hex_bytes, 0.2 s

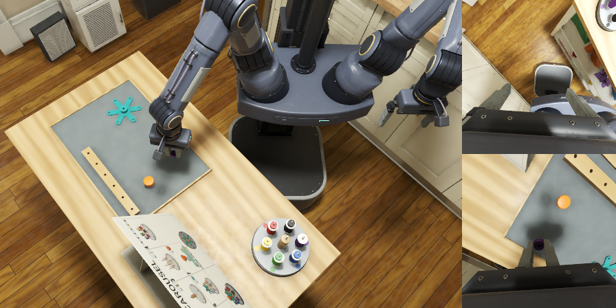R -126 1070 544, 0 100 0, -99 0 17, 19. L 513 890 560, 0 100 0, -100 0 -1, 110. Base. Camera 1185, 4 89 45, 100 -5 0

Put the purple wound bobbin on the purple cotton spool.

8FB5CE7BB800800800FEF8027FC801800800800000800800800
